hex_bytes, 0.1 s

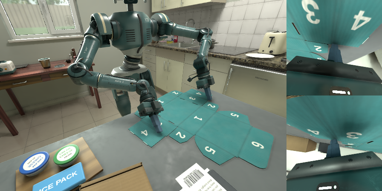R 49 383 412, 31 60 -74, 74 34 58, 0. L 372 388 666, 27 90 -34, 78 0 63, 0. Base. Camera 1203, -2 47 88, 100 4 0

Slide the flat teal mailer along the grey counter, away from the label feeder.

86E80077E83082A81AFD984E7F57DC81380883DFFF800800800
